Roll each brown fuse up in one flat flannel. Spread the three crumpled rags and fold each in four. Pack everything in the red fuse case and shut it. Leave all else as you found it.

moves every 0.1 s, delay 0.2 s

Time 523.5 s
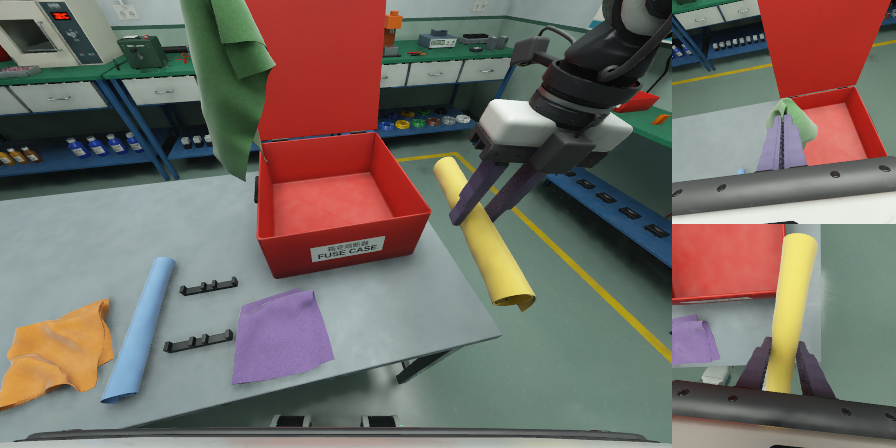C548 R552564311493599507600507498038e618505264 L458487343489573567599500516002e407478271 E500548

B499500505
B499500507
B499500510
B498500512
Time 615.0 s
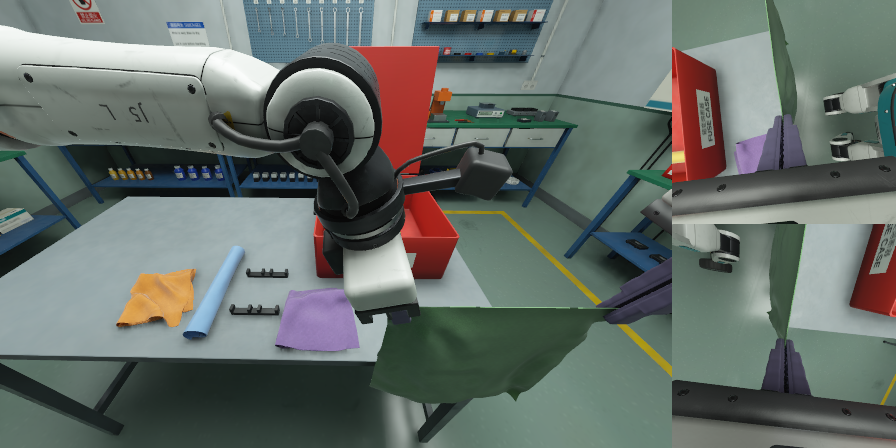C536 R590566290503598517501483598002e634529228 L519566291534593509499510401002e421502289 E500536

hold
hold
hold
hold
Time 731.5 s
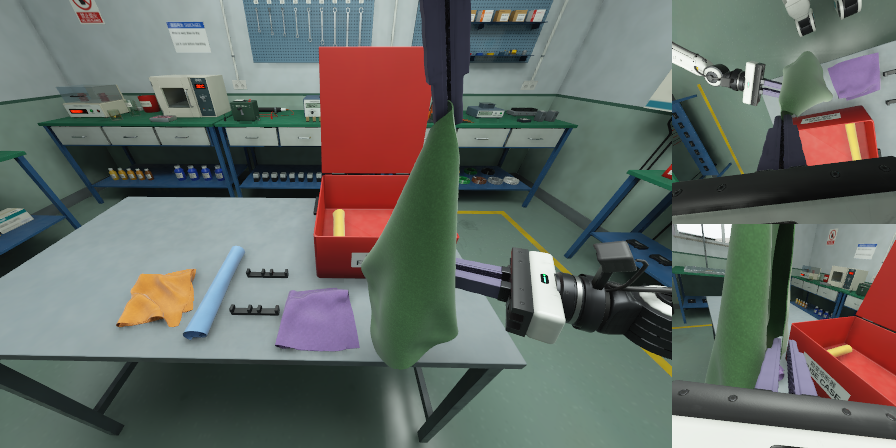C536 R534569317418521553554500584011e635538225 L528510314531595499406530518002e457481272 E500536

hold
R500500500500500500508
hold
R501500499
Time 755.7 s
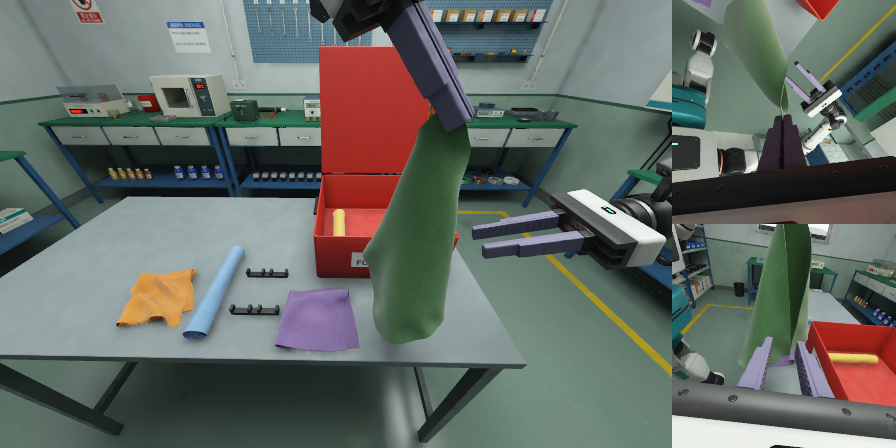C536 R555557319407533515516500599036e634536235 L532510314560576475564473572002e445485279 E500536

R495496499500501500503
R499499500
hold
hold
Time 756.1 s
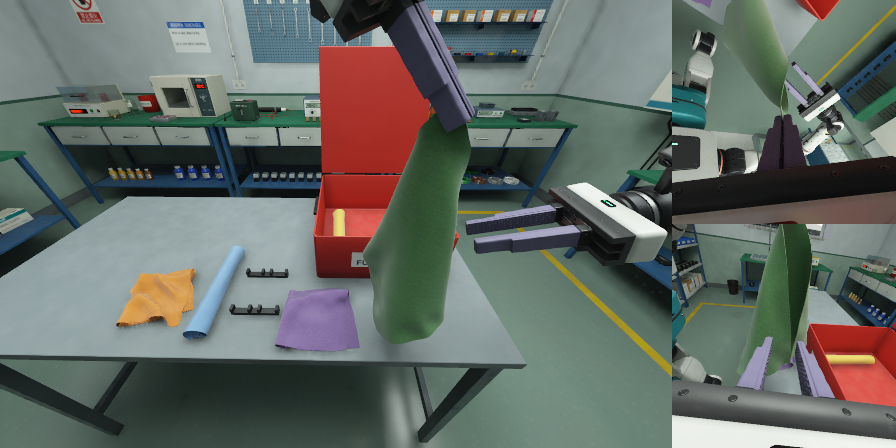C536 R552554318408534517518500598036e634535234 L532510314560576475564473572002e445485279 E500536

hold
hold
R497496505
R494492511e497495511
R492489515500500501500e496492515
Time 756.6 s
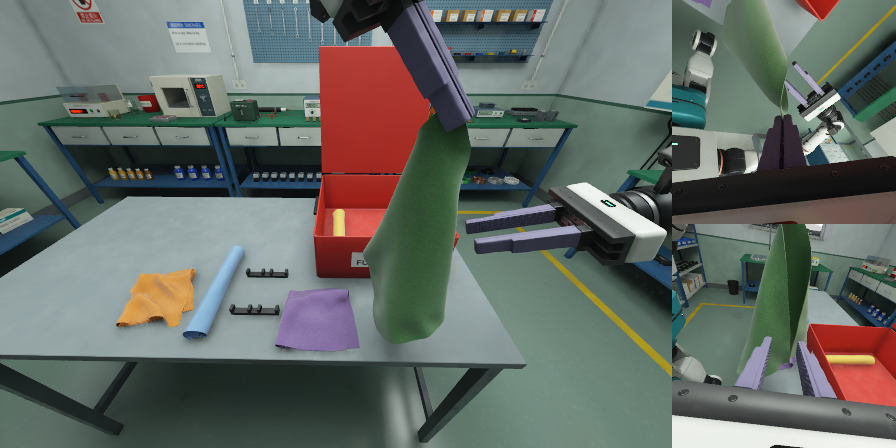C536 R552554319407534517518500598039e634535235 L532510314560576475564473572002e445485279 E500536

R492488516500500502500
R492488517
R491489516501500501500
R490491513
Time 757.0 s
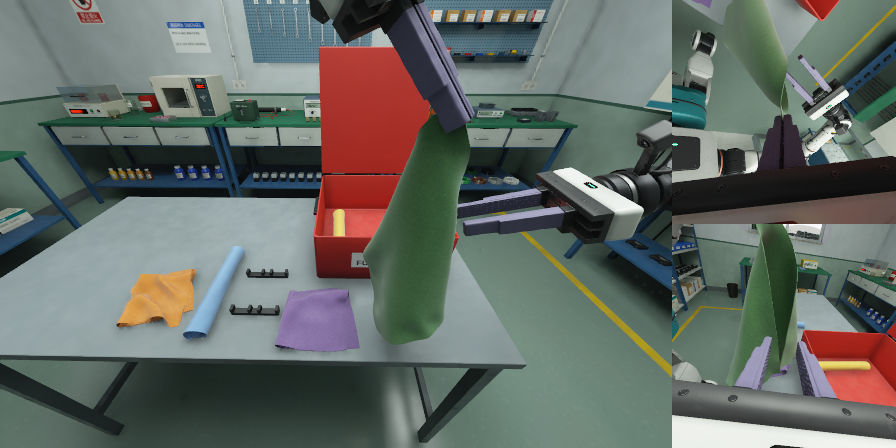C536 R549549326407532517518501598039e632532243 L532511314560576475564473572002e444485279 E500536

R490494510500501501500
R489498507500501501500
R488501505
R486502503
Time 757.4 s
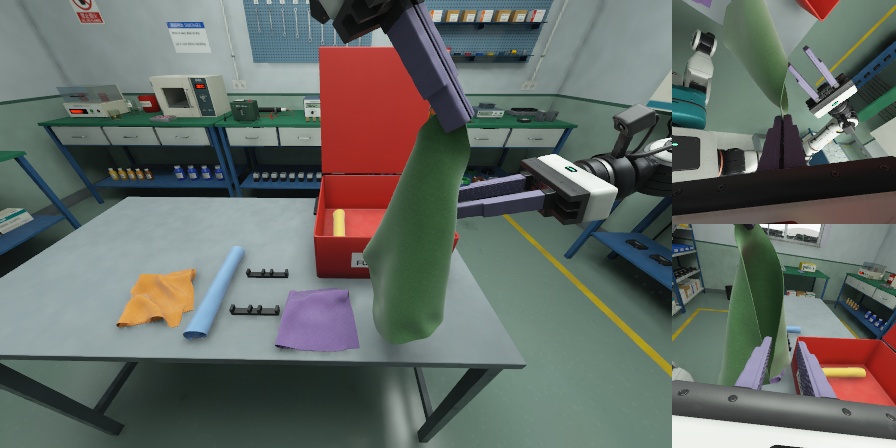C536 R544546331407531517518500598039e630531248 L532511314560576475564473572002e444485279 E500536

R484503503
R483504502
R483504502
R484505502
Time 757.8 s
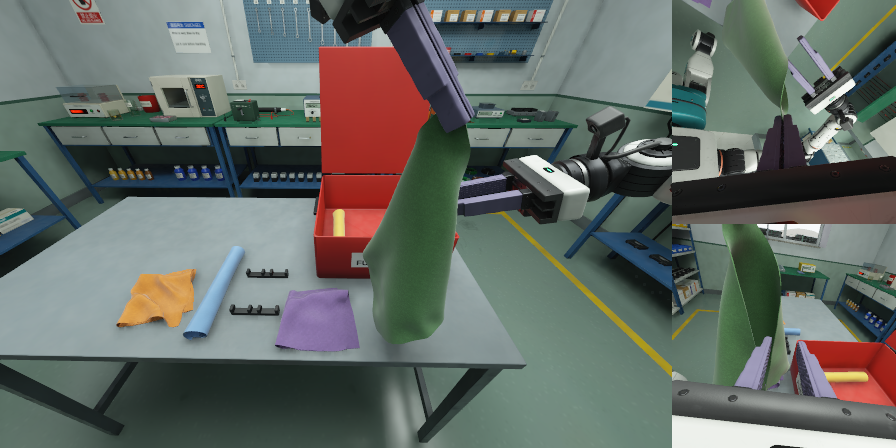C536 R537548332407531517518500598039e629531251 L532511314560576475564473572002e444485279 E500536

R487506502
R491506501
R494506501
R498508502500501500500
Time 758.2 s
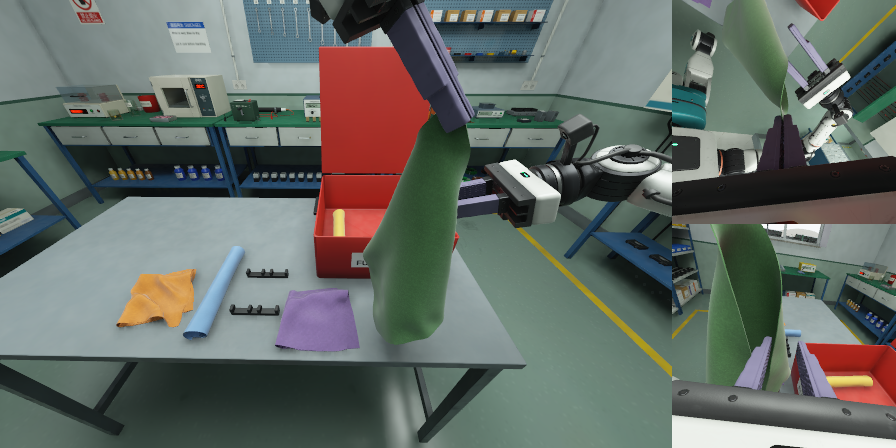C536 R531550333406531517518500598039e628532254 L532511314560576475564473572002e444485279 E500536

R500509501500502501500
R502511501500504502500
R503512501501505502500
R503513501501506502500
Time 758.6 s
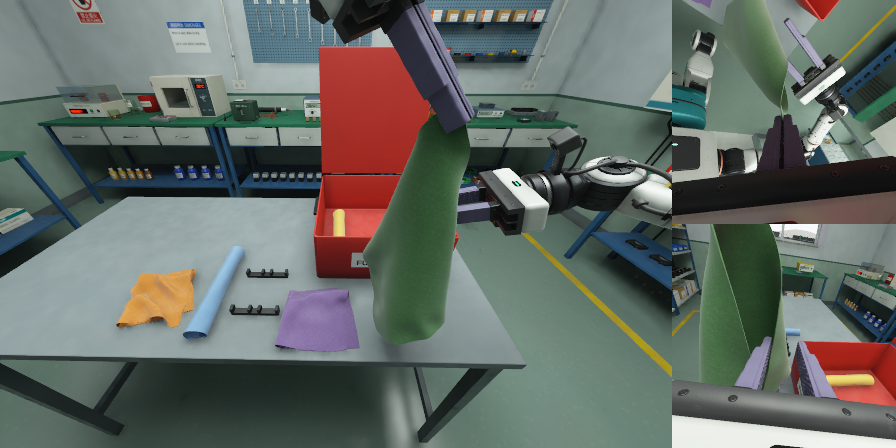C536 R531554334407529521522500598039e628533253 L532511314560576475564473572002e444485279 E500536

R503513501500507503500
R503514501501506503500
R504514500501506502500
R504513500501505503500
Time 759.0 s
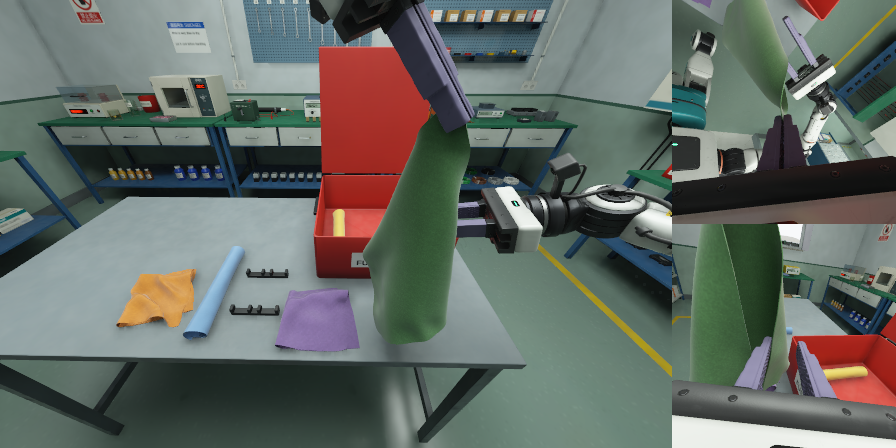C536 R532560334408525530531500595039e630537248 L532511314560576475564473572002e444485279 E500536

R504514500501505503500
R504515499501505503500
R505514499502505504500
R505513499502504504500
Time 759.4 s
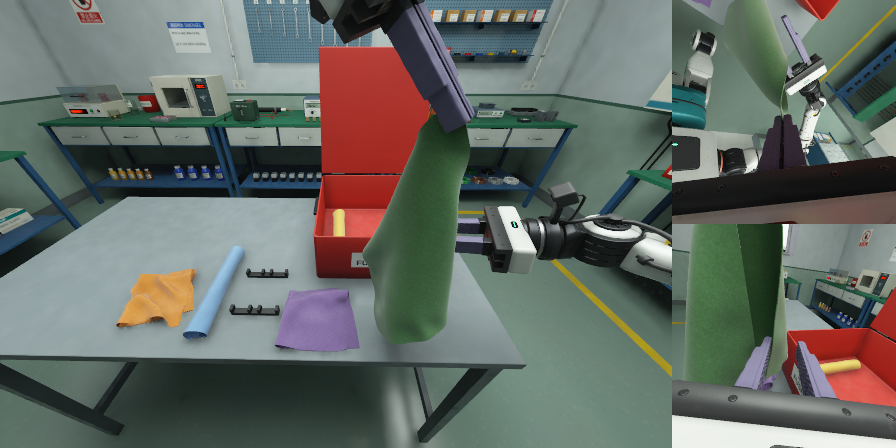C536 R534566334410521537538500592039e631540244 L532511314560576475564473572002e444485279 E500536

R505513499501504503500
R504511499501503503500
R503509499501502502500
hold
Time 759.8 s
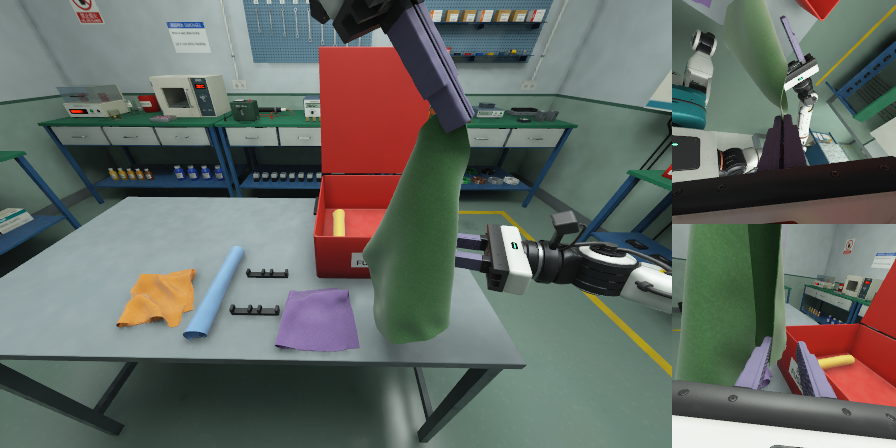C536 R536572334411515543544500590039e632543241 L532511314560576475564473572002e444485279 E500536

R500501500500501500500
hold
hold
R500500500
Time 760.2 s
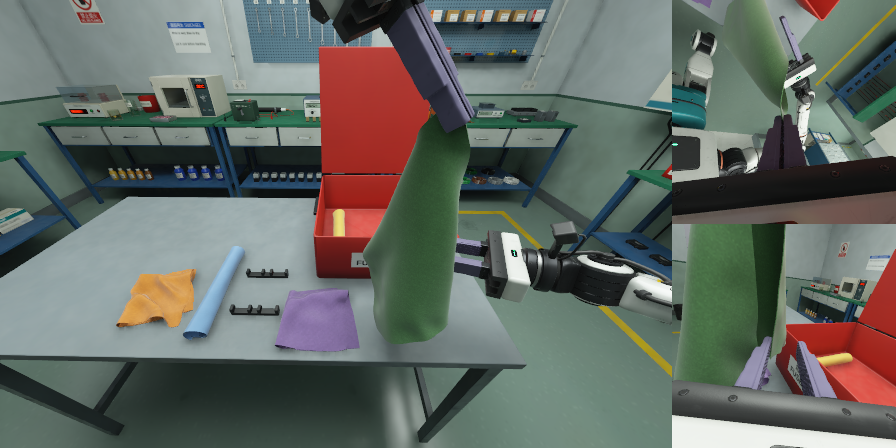C536 R536573333412514545545500589039e632543241 L532511314560576475564473572002e444485279 E500536

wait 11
R500501499500500501491
R500501497500500501483
R500502497
R500502498
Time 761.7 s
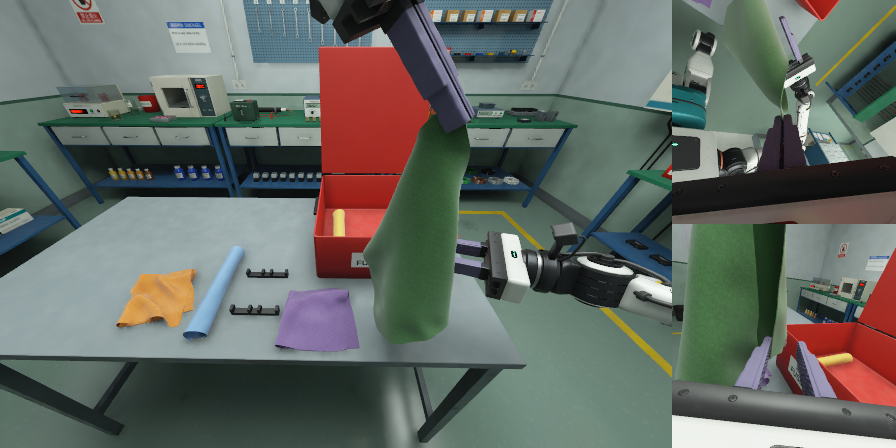C536 R536573333412514545545500589039e632543240 L532511314560576475564473572002e444485279 E500536

R500501499
hold
R500500500500500500488
hold
